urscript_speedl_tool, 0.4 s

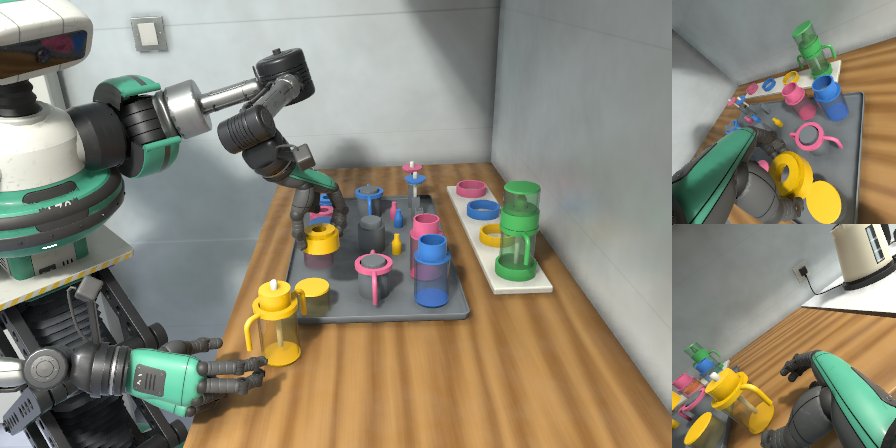R -162 464 620, 62 34 71, 76 0 -66, 74, tips 15 2 124, 24 91 125, 6 91 125, -10 40 66, -21 39 60. L -49 390 831, 0 100 -1, -74 -1 -68, 54, tips 15 -13 124, 24 -82 125, 6 -82 125, -10 -40 58, -22 -41 53. Base. Camera 516, -2 41 91, 100 5 0

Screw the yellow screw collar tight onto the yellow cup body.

speedl(in_tool([0.000, 0.000, 0.000, 0.00, 0.00, 0.00]), a=5) # right
rq_move(59) # right
set_thumb([0.000, 0.000, 0.000]) # right
set_index([0.000, 0.000, 0.000]) # right
set_middle([0.000, 0.000, 0.000]) # right
set_ring([0.000, 0.000, 0.000]) # right
set_little([0.000, 0.000, 0.000]) # right
speedl(in_tool([0.082, 0.198, -0.059, 0.01, -0.01, -1.06]), a=5) # left
rq_move(150) # left
set_thumb([0.000, 0.000, 0.000]) # left
set_index([0.000, 0.000, 0.000]) # left
set_middle([0.000, 0.000, 0.000]) # left
set_ring([0.001, -0.002, -0.001]) # left
set_little([-0.001, -0.002, -0.004]) # left
set_base([0.000, 0.000, 0.000])
